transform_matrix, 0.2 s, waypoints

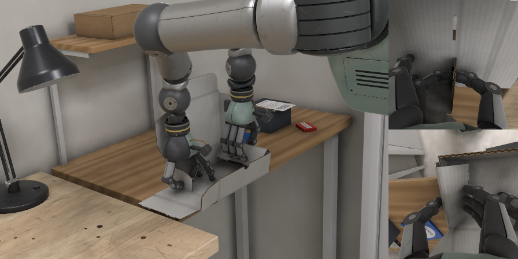R 543 -169 55, 5 -7 -100, 2 100 -7, 39, tips 0 -29 145, 23 27 147, 0 27 147, -23 28 146. L 586 27 10, 0 -5 -100, 4 100 -5, 0, tips 0 10 127, 23 -80 144, 0 -5 130, -23 -80 144. Base. Camera -353 1012 616, 64 -70 -32, -75 -66 -6
right matrix: -0.999 0.015 0.050 0.543 0.012 0.997 -0.070 -0.169 -0.051 -0.069 -0.996 0.055; gripper: 0.039; thumb: 0.000 -0.029 0.145; index: 0.023 0.027 0.147; middle: 0.000 0.027 0.147; ring: -0.023 0.028 0.146
left matrix: -0.999 0.045 0.002 0.586 0.045 0.998 -0.054 0.027 -0.004 -0.053 -0.999 0.010; gripper: 0.000; thumb: 0.000 0.010 0.127; index: 0.023 -0.080 0.144; middle: 0.000 -0.005 0.130; ring: -0.023 -0.080 0.144
base: 0.000 0.000 0.000

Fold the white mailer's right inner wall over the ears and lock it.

right matrix: -0.999 0.013 0.050 0.546 0.010 0.998 -0.062 -0.173 -0.050 -0.061 -0.997 0.040; gripper: 0.035; index: 0.023 0.026 0.147; middle: 0.000 0.023 0.147; ring: -0.023 0.023 0.146
left matrix: -0.999 0.044 -0.008 0.583 0.044 0.998 -0.039 0.027 0.006 -0.039 -0.999 0.000; thumb: 0.000 -0.004 0.117; index: 0.023 -0.078 0.145; middle: 0.000 0.019 0.110; ring: -0.023 -0.078 0.145
